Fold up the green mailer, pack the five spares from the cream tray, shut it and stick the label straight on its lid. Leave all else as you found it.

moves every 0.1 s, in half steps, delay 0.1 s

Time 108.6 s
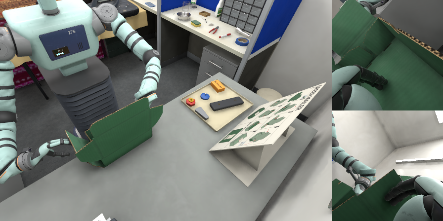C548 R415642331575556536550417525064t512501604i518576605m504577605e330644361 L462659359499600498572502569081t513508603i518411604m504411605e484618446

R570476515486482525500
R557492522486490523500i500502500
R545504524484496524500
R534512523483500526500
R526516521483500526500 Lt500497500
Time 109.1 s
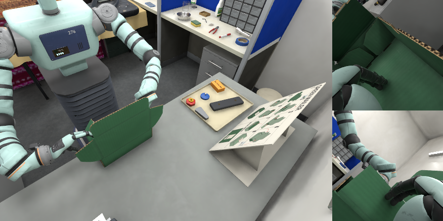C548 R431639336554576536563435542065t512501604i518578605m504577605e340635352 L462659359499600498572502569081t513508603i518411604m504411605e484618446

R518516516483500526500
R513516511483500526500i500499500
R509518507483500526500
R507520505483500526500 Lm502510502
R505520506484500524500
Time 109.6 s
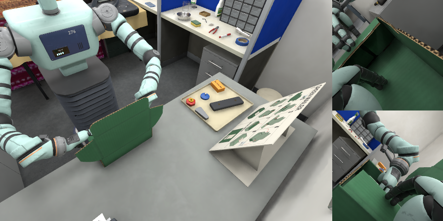C548 R434645338533592522576461551065t512501604i518578605m504578605e342630348 L462659359499600498572502569081t513508603i518411604m504410605e484618446

R500518502486500522500
R500512500489500515500
R500504500
hold
Ri500499500m499499500
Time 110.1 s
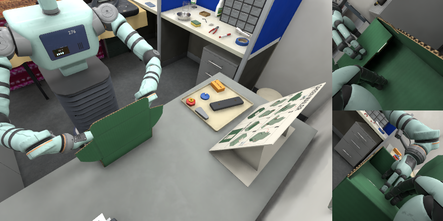C548 R434649338520597513581476554065t512501604i518578605m504579605e343628346 L462659359499600498572502569081t513507603i518411604m504410605e484618446

hold
Lt501498500
hold
Rt500504500 Lm501511502
R502504500496498502500t500509500m500499500
R502508498492494503500t500513500
R502512496490490503500t500513500m501500500 Lt501499501
R504514496490490505500t500511500
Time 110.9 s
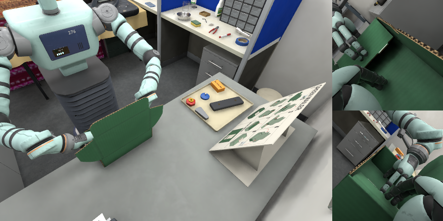C548 R434650338519598510579479558055t512511604i518578605m503578605e345627346 L462659359499600498573502569081t513507602i518411604m503410605e484618446

R504512498489494507500t500509500
R502510498487496507500t501502499i500494500m500497500
R500508498487498507500m499496500
R502508500487500509500t500502499i500492500m499495500
R502510500489502509500t500503500m500496500 Lm502509502
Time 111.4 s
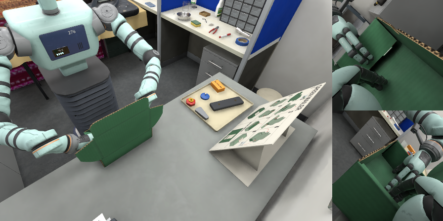C548 R434653336513599500577490563044t513518604i518575605m503575605e347625345 L462659359499600498573502569081t513508603i518411604m503411605e484618446

R500510500489502511500t500503500m500497500
R500512500489502511500t500503500i500496500m500497500
R500514500489502511500t500503500i500496500m500497500 Lm502509503
R500510502491502513500t500503500i500496500m500497500 Lt502499500
R500508502491502513500t500503500i500496500m500497500
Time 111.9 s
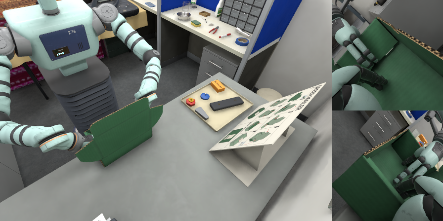C548 R434657336502599490578505562036t513521604i518570605m503570605e349624345 L462659359499600498573502569081t513507603i518411604m503411605e484618446

R502506502491500511500t500504499i500495500m500497500
R500506502493500509500t500506499i500495500m500497500
Rt500507499i500495500m500497500
Rm500498500 Lm502509501
Rt501506499
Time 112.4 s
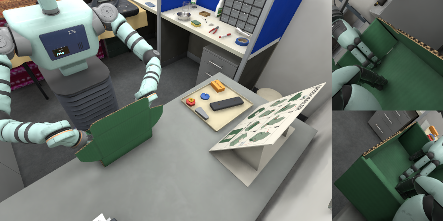C548 R434658336496599485578513561032t513523604i518568605m503568605e350622344 L462659359498600498573503569081t513507603i518411604m504410606e484618446

Ri500494500
Rt501507499i500493500
Rt501508498m500497500
Rt501509497i500493499m500497499
Rt501510497i500492499
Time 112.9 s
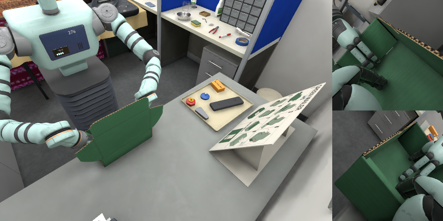C548 R434658336496599485578512561031t513524604i518567605m503567605e350622344 L462659359499600498573502569081t513507603i518411604m504410605e484618446

R502504498502500498500t501511497m500497499
R502502496503500494500
R497502494505500493500t501514496i500491499m500496500
R495500494505498491500t501515496i499490499m500495500
R498500496507498491500t501514495i499488498m500494499
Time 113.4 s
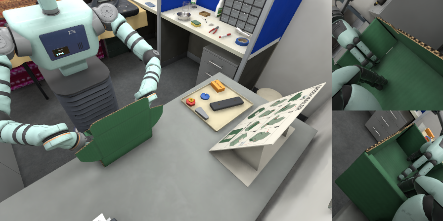C548 R433658335500599489578507562026t514527603i518565605m503565605e348624345 L462659359499600498573502569081t513507603i518411604m504410605e484618446

R498500496507500491500t501514496i499487498m500493499
R496500496507500491500t501515495i499486497m500492498
R495500494507500491500i499485497 Lm501509502
R495500494505500491500t501515495i500484497m500491498
R498500496505500493500t501515495i500484497m500492498
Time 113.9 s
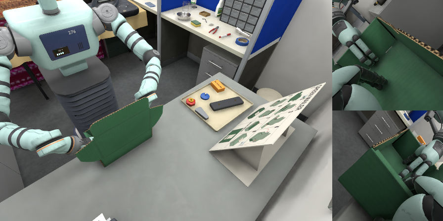C548 R432658334508600495578496563018t514532602i518562605m503563605e345626346 L462659359499600498573502569081t513507603i518411604m503410605e484618446

R498498498504500496500t501515494i499485496m500492498
R498498500502498496500t501516494i499485496m500492498 Lm502509503
R500498500t501516493i499485495m500492498
R500498500504500498500t501517492i500485495
R500498500t501519491i500485495m501493498
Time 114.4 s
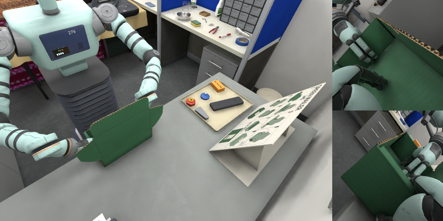C548 R431658334512599498577492563006t514536601i517555604m503556604e344627346 L462659359499600498573503569081t513507603i518411604m504411606e484618446

R500498500502500498500t501519491
R500498500502500496500t502520490i499486495m500494498
R500498500t502521489i499484494m500493497 Lm501508502
R500498500502500498500t502522488i499483493m500492497
Rt502523488i498482493m500491497 Lm501508501
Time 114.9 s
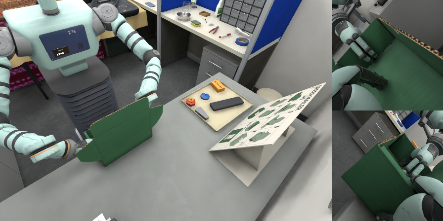C548 R431658333514599500577489563004t514538601i519554604m503555604e344627346 L462659359498600498573503569081t513507603i518411604m504411606e484618446

Rt502523487i498481492m500490496
hold
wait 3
Rt502522487
Rt501511495i499491497m501495498
Rt500499500i500501500m500500501
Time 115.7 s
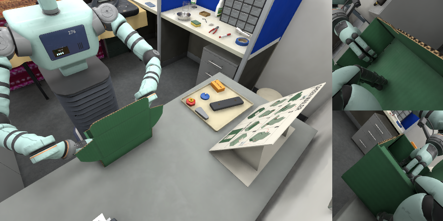C548 R431658333515599500577489563004t514538602i519554604m503555604e344628346 L462659359499600498573502569081t513507603i518411604m503410605e484618446

Rm500501500
R500500500t500499500i500501500m499502500
Rt500499500i500501500
hold
R502496500493500495500
